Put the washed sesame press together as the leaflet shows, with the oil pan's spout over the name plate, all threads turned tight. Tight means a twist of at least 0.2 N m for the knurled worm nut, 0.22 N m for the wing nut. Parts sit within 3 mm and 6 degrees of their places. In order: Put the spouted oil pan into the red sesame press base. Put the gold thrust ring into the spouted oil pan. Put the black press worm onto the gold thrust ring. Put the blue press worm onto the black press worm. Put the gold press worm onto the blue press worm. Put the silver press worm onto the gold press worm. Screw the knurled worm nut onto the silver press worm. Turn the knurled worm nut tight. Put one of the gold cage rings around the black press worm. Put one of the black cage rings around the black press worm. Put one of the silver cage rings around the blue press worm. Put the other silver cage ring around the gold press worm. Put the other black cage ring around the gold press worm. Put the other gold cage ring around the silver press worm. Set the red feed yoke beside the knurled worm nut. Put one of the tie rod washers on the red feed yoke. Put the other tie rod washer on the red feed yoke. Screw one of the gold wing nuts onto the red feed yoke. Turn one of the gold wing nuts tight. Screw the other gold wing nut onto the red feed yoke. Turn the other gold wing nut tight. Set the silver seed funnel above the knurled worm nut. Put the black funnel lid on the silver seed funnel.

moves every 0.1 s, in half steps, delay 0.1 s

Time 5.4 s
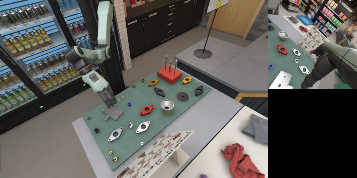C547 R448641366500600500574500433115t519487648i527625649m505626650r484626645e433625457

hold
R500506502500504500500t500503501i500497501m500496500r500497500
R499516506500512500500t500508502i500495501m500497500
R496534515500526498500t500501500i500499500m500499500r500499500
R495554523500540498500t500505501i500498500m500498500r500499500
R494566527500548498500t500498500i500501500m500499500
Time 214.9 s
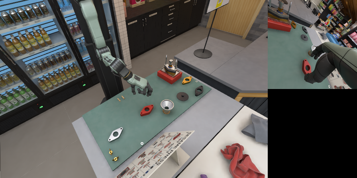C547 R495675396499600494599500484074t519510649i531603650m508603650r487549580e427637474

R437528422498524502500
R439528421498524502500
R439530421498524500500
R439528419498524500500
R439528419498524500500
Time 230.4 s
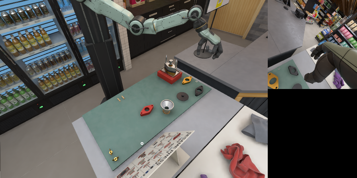C547 R605629432496600495587501450074t519510649i530603650m508602650r487549580e498590473

R529490472498522498500
R518496483498512498500
R507498495498504498500
hold
hold
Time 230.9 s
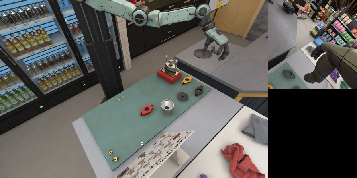C547 R610627427495600495579501438074t519510649i530603650m508602650r487549580e505576471

hold
R500502500
R500508500e500510502
R500518500e500520502
R500526500e500528500
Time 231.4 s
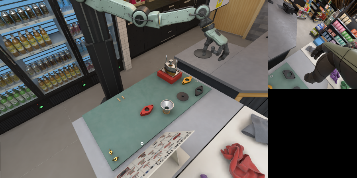C547 R610629427496600495579500439074t519510649i530603650m508602650r487549580e504577471

R500534500e500536500
R500542500e500542500
R500548500e500546500
R500554500e498546500
R498552500e498546500
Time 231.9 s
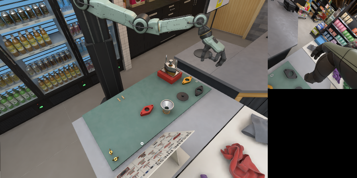C547 R611640427496600495579500439074t519510649i530603650m508602650r487549580e504588471

R498544500e498544500
R500538500e500540500
R500540500e500540500
R500542500e500542500
R500544500e500544500
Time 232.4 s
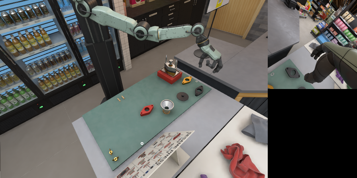C547 R610653427496600495579500439074t519510649i530603650m508602650r487549580e504599471

R500542500e500544500
R500542500e500544500
R500542500e500544500
R498544500e500544500
R500540500e500542500
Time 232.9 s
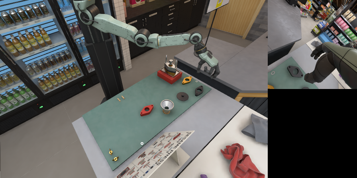C547 R610665427496600495579500439074t519510649i530603650m508602650r487549580e504612471

R500540500e500542500
R500540500e500544500
R500544500e500544500
R500544500e500544500
R498544500e498546500
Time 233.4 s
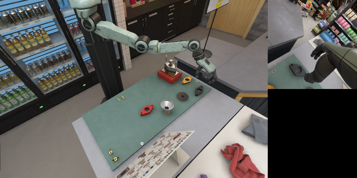C547 R610677427496600495579500439074t519510649i530603650m508602650r487549580e504624471

R498540500e498542500
R500536500e500538500
R500540500e500540500
R500542500e500542500
R500536500e500542500
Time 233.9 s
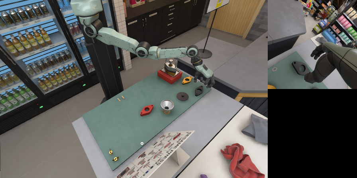C547 R610689427496600495579500439074t519510649i530603650m508602650r487549580e504635471

R500528500e500540500
R500520500e500530500
R500512500
hold
hold
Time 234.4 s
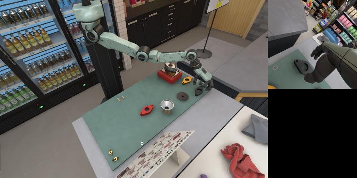C547 R611695427496600495579500439074t519510649i530603650m508602650r487549580e505644471

hold
hold
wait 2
R498512500
R498528502
R501544504
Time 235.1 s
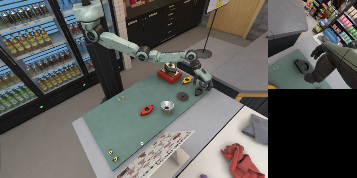C547 R610697427496600495579500439074t519510649i530603650m508602650r487549580e504644471

R501552504
R500544502
R500530500
R500512500
hold
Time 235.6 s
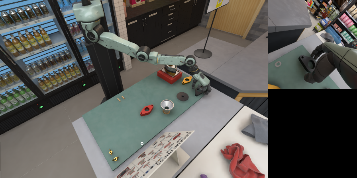C547 R611707428495600495579500439074t519510649i530603650m508602650r487549580e504644472

hold
Rt500504500i500497500m500496500
Rt500506500i500495500m500495500
Ri500495500m500495500
Rt500504500i500495500m500494500
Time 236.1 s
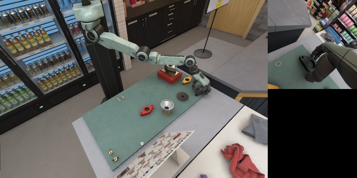C547 R611707428496600495579500439066t519514649i530599650m508598650r487549580e504645472

Rt500504500i500495500m500494500
Ri500495500m500494499
Rt500504500i500495500m500494499
Rt500504500i500495500m500499500
Rt500504500i500495500
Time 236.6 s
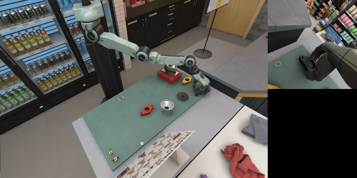C547 R611707428496600495579500439054t519519649i530593650m508592650r487549580e504645472

Rt500505500i500497500m500496499
Rt501521496i499490498m499488496r500500497
Rt503535491i499482496m499481494r500500496
Rt504539488i498480495m499479493
Rt504540488i498478495m500478493r500500497
Rr500500497
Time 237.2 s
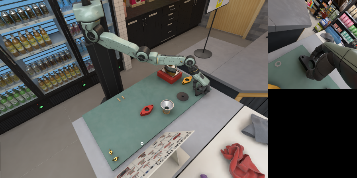C547 R611708428496600495579500439050t519523649i531591650m508591650r487549576e504645472

Rr500500497
Rr500501497
R500498500r500501497
R500488500e498490500
R500474500r500501497e498478500
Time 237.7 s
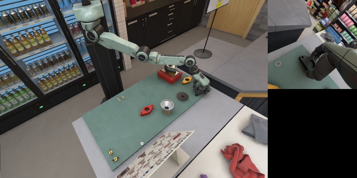C547 R610707428495600495579500439050t519522649i531591650m509591650r487550571e504644472

R500456500e498468500
R498446500e498464500
R498444500i498479496r500501499e500462500
R500452500e500460500
R500460500e500460500
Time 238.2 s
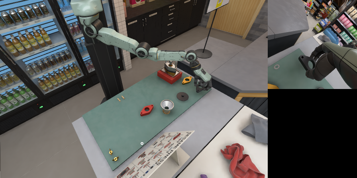C547 R610696428496600495579500439050t519522649i531591650m509591650r487551568e504637472

R500456500e500460500
R500456500e500460500
R500460500e500462500
R498464500e500466500
R498462500e498466500
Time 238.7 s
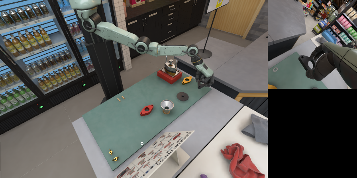C547 R611686428496600495579500439050t519522649i531591650m509591650r487551568e504626472

R500458500e500462500
R500458500e500464500
R498462500e500466500
R498464500e498464500
R500460500e500462500
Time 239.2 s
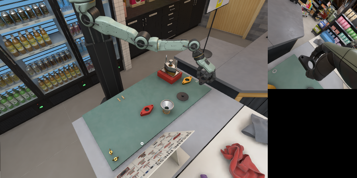C547 R610676428496600495579500439050t519522649i531591650m509591650r487551568e504616472

R500464500e500464500
R498476500e500466500
Re500480500
hold
hold
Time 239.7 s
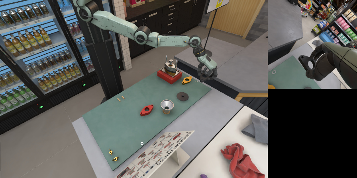C547 R610670428495600495579500439050t519522649i531591650m509591650r487551568e504607472

hold
hold
R491488509500494500500
R482484518500486500500
R475482524500482500500
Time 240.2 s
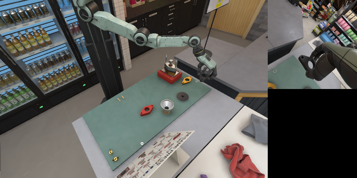C547 R609669429496600494581500441050t519522649i531591650m509591650r487551568e503610472

R469478528500478500500
R468478531500476500500
R464476533500474500500
R457470542500468500500
R450466549500462502500
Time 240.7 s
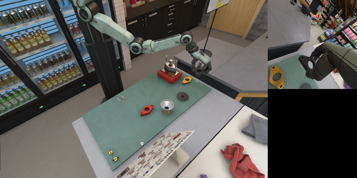C547 R601664438498600493592499461050t519522649i531591650m509591650r487551568e494627475

R443462556502456502500
R437458561502452502500
R436458563502450502500
R436458563503450504500
R439462559501448504500
